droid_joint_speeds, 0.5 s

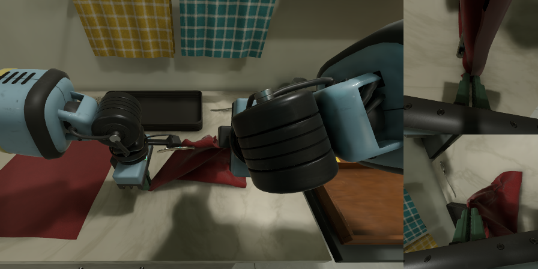R joints 150 25 -102 132 64 -88 22, 479 -72 949, 71 -1 -70, -70 4 -71, 5. L joints 139 36 -110 117 -84 75 -11, 448 142 814, 0 2 -100, -100 -1 0, 7. Torso joints 304. Base. Head 0 45. Camera 226 0 1207, 71 0 -71, 0 -100 0

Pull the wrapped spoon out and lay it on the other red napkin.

[0.01, 0.09, 0.00, 0.05, 0.00, 0.01, -0.04, 0.96, 0.00, 0.00, 0.00, 0.00, 0.00, 0.00, 0.00, 0.92, 0.000, 0.000, 0.000, 0.000, 0.00, 0.00]
